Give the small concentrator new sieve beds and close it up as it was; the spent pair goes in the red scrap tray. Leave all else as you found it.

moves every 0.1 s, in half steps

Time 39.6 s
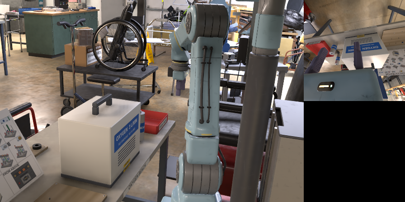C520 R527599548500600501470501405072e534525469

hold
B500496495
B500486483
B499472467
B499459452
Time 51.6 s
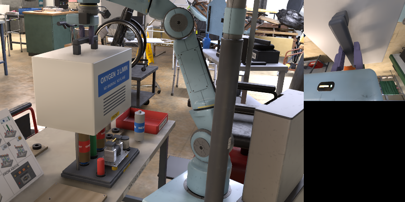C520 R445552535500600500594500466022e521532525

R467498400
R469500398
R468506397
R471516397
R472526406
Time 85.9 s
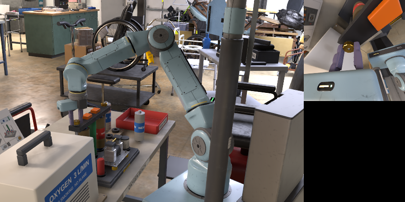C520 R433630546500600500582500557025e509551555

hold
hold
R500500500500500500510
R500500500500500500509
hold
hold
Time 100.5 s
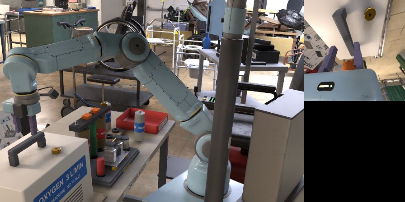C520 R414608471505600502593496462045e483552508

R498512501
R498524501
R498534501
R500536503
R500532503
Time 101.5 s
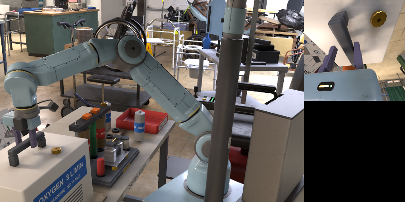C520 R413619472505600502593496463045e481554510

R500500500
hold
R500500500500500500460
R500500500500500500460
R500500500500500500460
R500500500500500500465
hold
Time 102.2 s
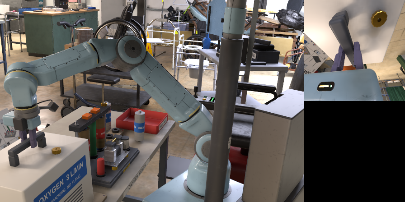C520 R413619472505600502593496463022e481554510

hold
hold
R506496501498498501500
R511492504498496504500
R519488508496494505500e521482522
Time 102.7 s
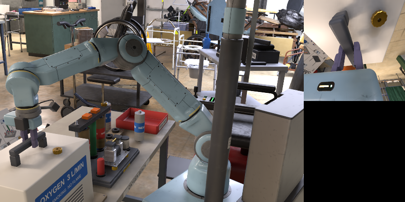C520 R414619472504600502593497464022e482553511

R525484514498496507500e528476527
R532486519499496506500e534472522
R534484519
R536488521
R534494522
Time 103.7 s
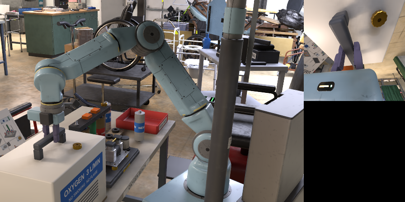C520 R427618480500600500594500467022e495544519

R500504500
hold
R498502501
hold
hold
R500496500500500500500
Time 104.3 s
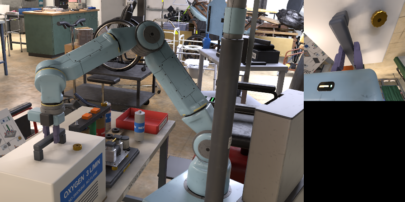C520 R427618480499600500594501467022e495544519

hold
hold
hold
R500500500500500500512
hold
hold
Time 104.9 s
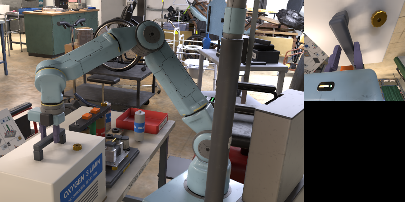C520 R427618480499600500594501467034e495544519

hold
R502498499
R504492499
R506480501499500498500
R502468503
R502462516500502500500
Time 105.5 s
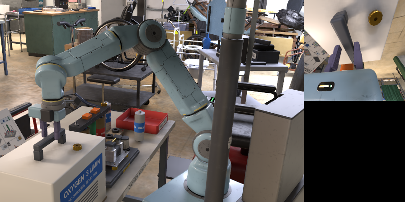C520 R428614480500600500594500467034e497542519

R507466542500510500500
R510472570500524500500
R513474590500548500500
R515478601500570500500
R515484606500582500500
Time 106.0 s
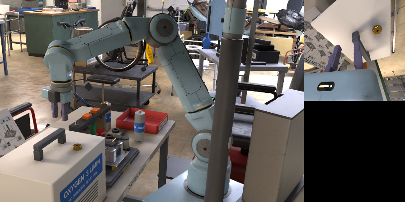C520 R431606499500600500577500437034e507537523

R513490608502590499500
R513492608502592499500
R514496609502592499500
R515498611500592500500
R515500606500590500500
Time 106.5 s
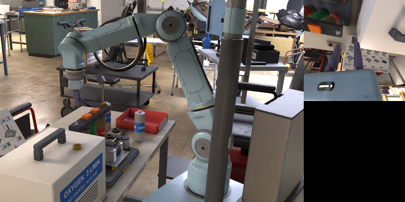C520 R435605529500600500502500400034e515534526

R515502606502592499500e506504525
R513504608502592499500
R515508611500592500500
R515508606500592500500
R513510608500592500500
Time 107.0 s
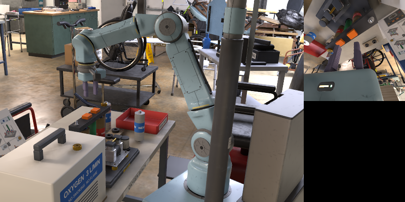C520 R440606559500600500424500435034e515536533

R513514608502590499500
R516518608502592499500
R513524605500590500500
R513530605500582500500
R513536598500566500500
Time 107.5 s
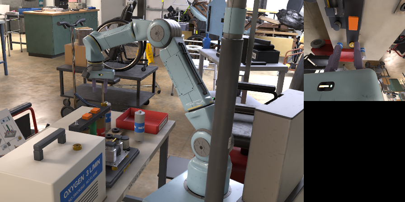C520 R444611588500600500401500513034e510543543

R511540582500542500500
R509540558500520500500
R504536529500508500500
R502528509
R500516500e503504508
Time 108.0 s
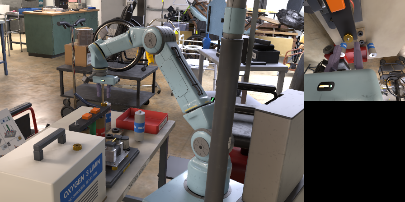C520 R446621601500600499406500533034e506549550

R500508500
hold
R499502498
hold
hold
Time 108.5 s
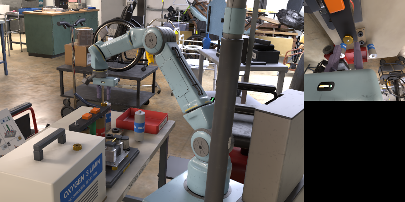C520 R446622601500600500406500533034e507549551

R500514500
R502528499
R502534499
R502530499
R504522499
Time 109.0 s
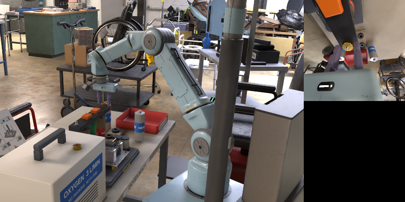C520 R446629601500600500406500533034e506551552

R506512498
hold
hold
hold
R501500502502500499487
hold
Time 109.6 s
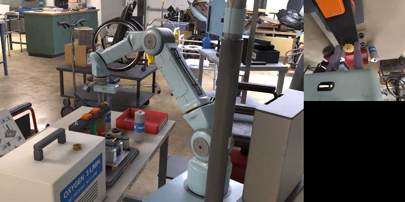C520 R447630601500600500406500533027e506550552

hold
R499500498
hold
R499500498500500500494
R499500498498484501500
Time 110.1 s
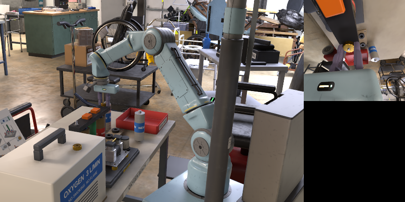C520 R447630601500600500405500532025e506550552

R498500494498454501500
R498500491498424501500
R499500488498404501500
R500500487498392501500
R503500488500388503500
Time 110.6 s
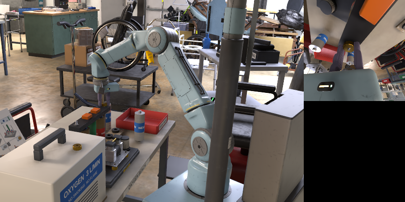C520 R447630598500600501412501453025e509550555

R506500488498388501500e528498521
R507500490498390501500
R508500491498392501500
R509500496498392501500
R509498496497394502500
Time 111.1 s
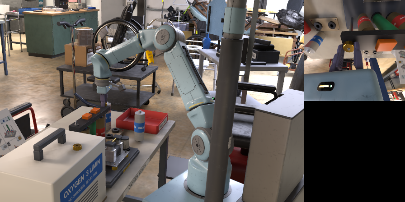C520 R450630597500600501495501400025e516550560

R509498498497394502500
R508498501498392501500
R508498504498392501500e525512526
R506498505498396501500e523514528
R505498506498396501500e519514526
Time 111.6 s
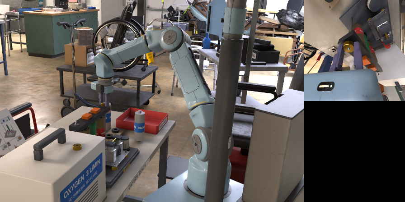C520 R453630598500600501581500441025e522552565

R502498506498398501500e516514525
R500498507497400500500
R499498506497410500500
R498498504498428501500
R498498501498460501500
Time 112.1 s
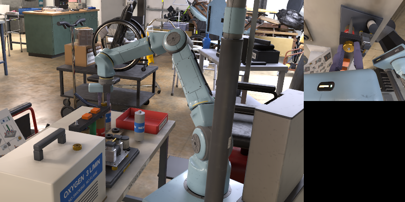C520 R453630600500600501599500516025e525555571

hold
hold
R500500500500500500500
hold
hold
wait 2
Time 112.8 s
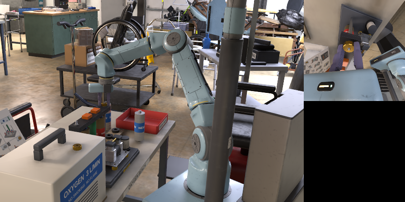C520 R453630600500600501598500518025e526556571

R500500500500500500510
hold
hold
hold
R500500497498516501500
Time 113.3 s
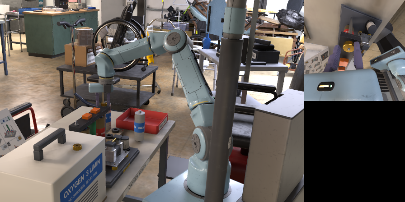C520 R453630600500600501599500517035e526556571

R505498494498548501500
R506498488499576498500
R502500486499592498500
R496502488500600500500
R492500489502602499500e484488479
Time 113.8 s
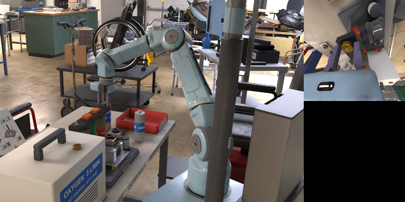C520 R454630597500600500582500442035e524552566

R489500488502604499500
R488500491502604499500
R487500492500604500500
R485500496500606500500
R486500501499606498500
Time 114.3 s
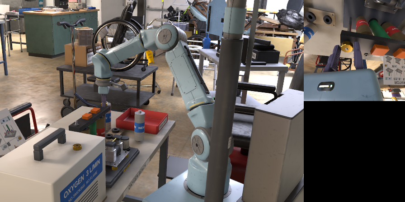C520 R450630596499600500497500400035e518549560

R485500504500608497500
R486500505502610499500e475502486
R486500508502612499500
R488500511500612500500
R490502513500612500500
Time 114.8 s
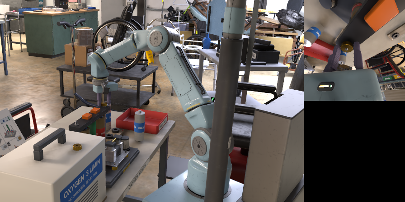C520 R446630598499600500412500452035e511550556

R495500514499612498500
R498500517499612498500
R500500517502612499500
R504500515502612499500e484502489
R507500512500612500500
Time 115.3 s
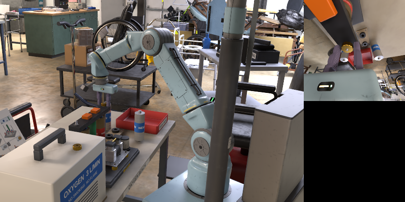C520 R446630602500600500416500554035e505551552

R512502513500614500500
R513500510500612500500
R515498506499610498500
R515500504500612497500
R516500501502612499500
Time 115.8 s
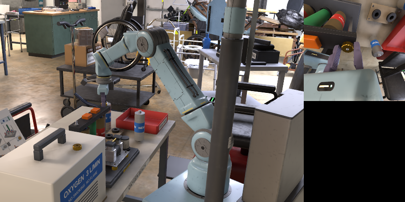C520 R450630604501600500506500600035e500550547

R514500495500602500500
R510500490500588500500e493494480
R504500492502558499500
R502500496500524500500
hold
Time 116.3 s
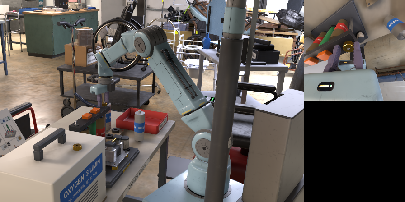C520 R452630602500600500558500582035e498549542

hold
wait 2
R499500498500498500487
hold
R499500498500500500500
hold
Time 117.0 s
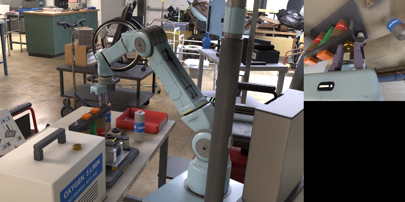C520 R452630602500600500557500582025e498549542

hold
R500500500500500500496
R497500500500490500500
R496500501500460500500
R491500502500428500500
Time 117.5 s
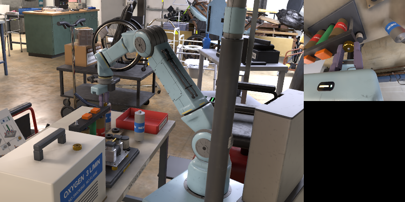C520 R452630602500600500546500589025e499549543

R488500501500404500500
R487500500498394501500
R488500497498390501500
R486500495498386501500
R488500491498386501500
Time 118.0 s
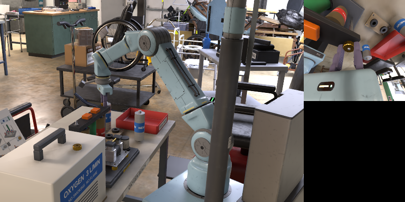C520 R449630602500600501452500588025e502550548

R490500490498386501500e521502524
R492500489498388501500
R493500488498386501500
R498500487498386501500
R500500487498386501500
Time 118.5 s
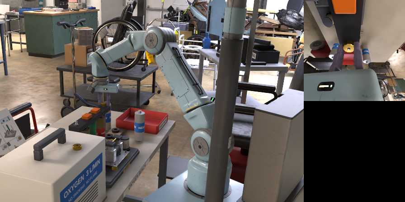C520 R447630600500600501400500501025e507550553

R503500488498388501500
R504500489498388501500
R507500490498388501500
R508500491498392501500e530500523
R508500494498392501500
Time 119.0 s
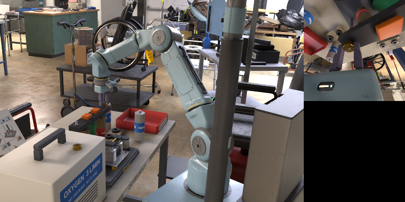C520 R449630597500600501449501414025e514550558

R509500496498392501500
R510500497498394501500
R510500500498394501500
R510500503498394501500
R509500506498394501500
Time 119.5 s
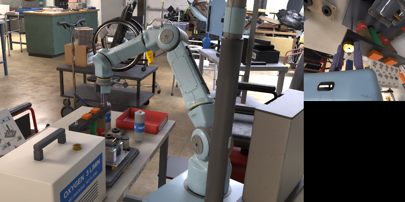C520 R452630597500600501546501411025e520550563

R508498507498396501500
R506498508498396501500e522516529
R504498509498398501500
R502498509498402501500
R500498510498412501500
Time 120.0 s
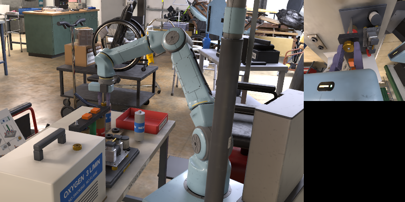C520 R453630599500600500599500487025e525554569

R499498506498434501500
R500498503498468501500
hold
R500498500500498500500
hold
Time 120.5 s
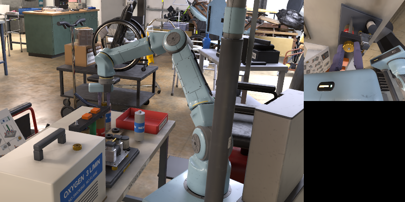C520 R453630600500600500598500518025e525555571

hold
R500498500500500500510
R500498500500500500509
hold
hold
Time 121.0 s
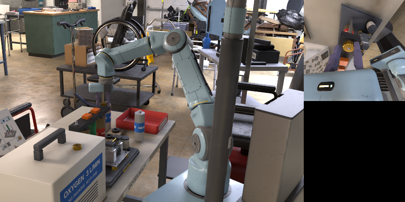C520 R453630600500600500598500518034e525555571

R500500497500516500500
R505500494500548500500
R506500491500574500500
R500502487500592500500e495486484
R496502485500600500500e490488480
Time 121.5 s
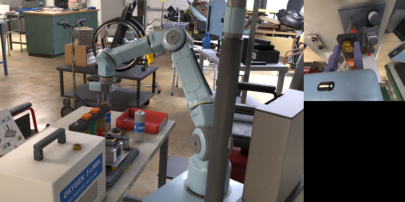C520 R454630598500600500595500469034e525553568

R493500488502602499500e485488476
R492498489502602499500
R487500490500604500500
R487502492500606500500
R485500496499608498500
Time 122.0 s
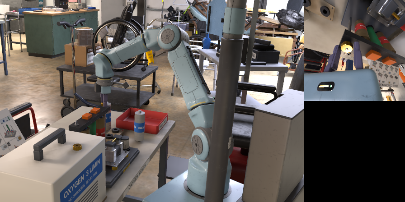C520 R451630596499600500526500404034e519550561

R484498499499606498500
R484500502502608499500
R485502506502610499500e475502486
R486500508502612499500
R490500513499612498500
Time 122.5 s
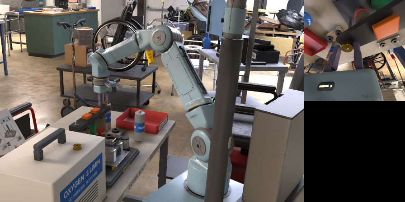C520 R447630597500600500431500428034e512550557

R490500513499612498500
R495502516500612500500
R498502517502612499500
R501500514502610499500
R504500515499612498500e486502491
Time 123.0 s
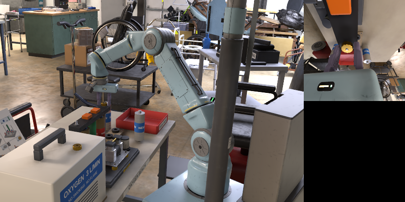C520 R446630601500600500403500525034e505551552

R508498514500612500500e488502491
R512500513502612499500e488500487
R513500508502612499500
R515500506500612500500
R515500504500612500500
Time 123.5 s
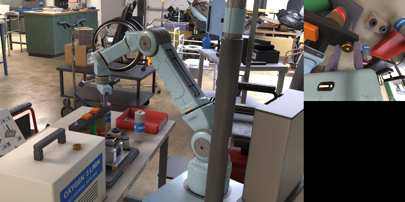C520 R449630603500600500474500597034e502550548

R516500501500612500500
R512500496500604500500
R508500491499588498500
R504500492499556498500
R502500496502522499500
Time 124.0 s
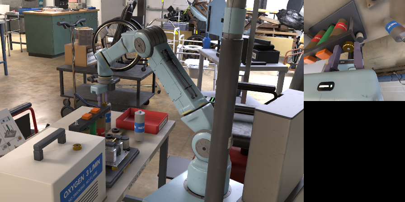C520 R452630602500600499555500583034e498550542

hold
R499500498500500500500
R499500498498500501488
hold
hold
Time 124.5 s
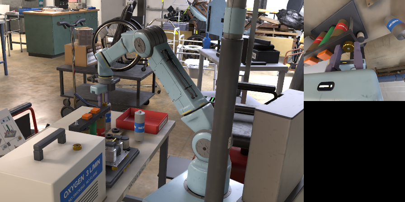C520 R452630602500600500557500582026e498549542

hold
R499500498500498500500
R497500500500476500496
R494500502500444500500
R491500502500414500500
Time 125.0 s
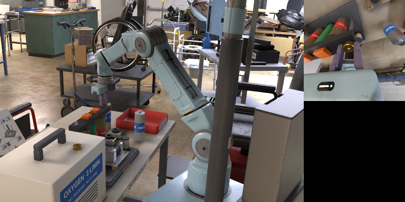C520 R451630603500600500540500592025e499550543

R488500501498396501500e520502527
R489500498498388501500e522502529
R488500497498388501500
R490500493498388501500
R491500492498388501500
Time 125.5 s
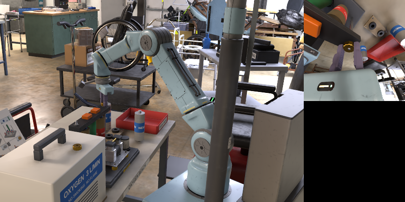C520 R448630602500600500443500582025e503550549

R493500490498388501500
R494500489498388501500
R496500488500388500500
R499500488501388502500
R502500489500388503500e526498521
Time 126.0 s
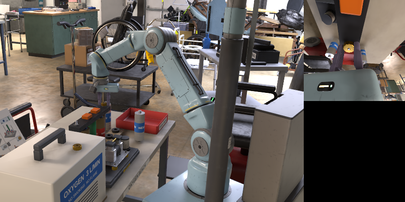C520 R447630599500600501400500490025e508550553

R504500489498388501500e527500522
R506500491498390501500e524500519
R507500492498390501500e523500518
R508500494498392501500e524500519
R509500496498392501500
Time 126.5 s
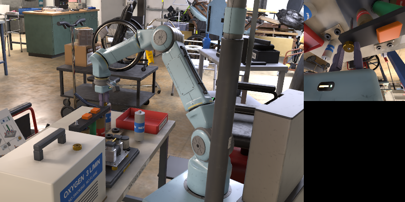C520 R449630597500600500458500409025e515550559

R509500498498392501500
R510500500498394501500
R508500501498394501500
R508500504498394501500
R506500505498396501500
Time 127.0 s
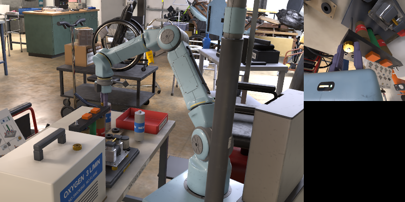C520 R452630597500600501554500416025e520551563

R505500506498396501500e523514528
R503500508498398501500
R502498509497398502500
R502498509498406501500
R500498507498418501500
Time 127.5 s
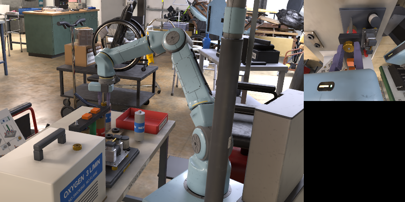C520 R453630600500600500600500495025e525554570

R498498504498448501500
hold
hold
hold
R499498498498500501510
